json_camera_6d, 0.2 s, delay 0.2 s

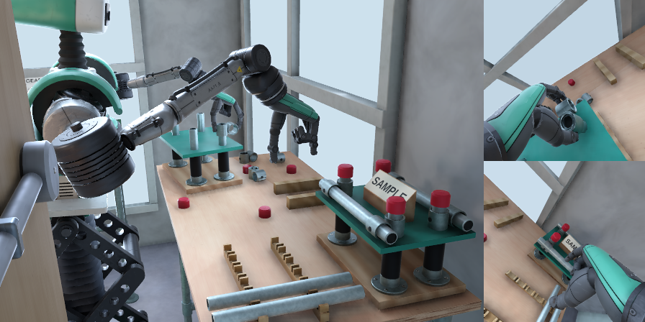R 108 -18 944, 3 95 32, 91 -16 39, 55, tips 15 -1 124, 15 94 126, 6 44 75, -10 40 67, -21 39 59. L -50 -115 1523, 5 95 30, -93 15 -33, 64, tips 15 -6 125, 24 -85 125, 6 -84 125, -10 -42 56, -22 -41 51. Base. Camera 566, -3 -95 -32
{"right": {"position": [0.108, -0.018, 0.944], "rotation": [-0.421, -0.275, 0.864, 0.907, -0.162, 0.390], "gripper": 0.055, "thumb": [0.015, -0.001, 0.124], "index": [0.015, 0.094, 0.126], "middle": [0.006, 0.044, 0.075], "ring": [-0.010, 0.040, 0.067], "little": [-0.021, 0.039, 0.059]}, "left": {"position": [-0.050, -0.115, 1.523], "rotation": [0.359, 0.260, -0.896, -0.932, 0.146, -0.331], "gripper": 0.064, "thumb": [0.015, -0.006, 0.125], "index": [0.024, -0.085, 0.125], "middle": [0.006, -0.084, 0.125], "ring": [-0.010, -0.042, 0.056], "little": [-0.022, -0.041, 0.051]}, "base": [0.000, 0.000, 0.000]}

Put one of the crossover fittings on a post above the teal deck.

{"right": {"position": [0.108, -0.018, 0.944], "rotation": [-0.421, -0.275, 0.864, 0.907, -0.162, 0.390], "gripper": 0.055, "thumb": [0.015, 0.000, 0.125], "index": [0.015, 0.094, 0.126], "middle": [0.006, 0.044, 0.075], "ring": [-0.010, 0.040, 0.067], "little": [-0.021, 0.039, 0.059]}, "left": {"position": [-0.048, -0.087, 1.532], "rotation": [0.359, 0.260, -0.897, -0.932, 0.148, -0.330], "gripper": 0.049, "thumb": [0.018, -0.050, 0.115], "index": [0.022, -0.061, 0.121], "middle": [0.005, -0.062, 0.119], "ring": [-0.010, -0.042, 0.056], "little": [-0.021, -0.041, 0.052]}, "base": [0.000, 0.000, 0.000]}
